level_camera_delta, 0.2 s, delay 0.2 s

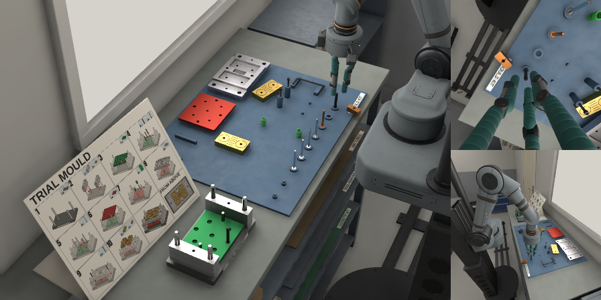R 321 1245 1645, 0 100 0, -64 0 -76, 25. Base. Camera 1331, 0 67 74, 100 1 0

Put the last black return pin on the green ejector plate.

R500527499501501500500
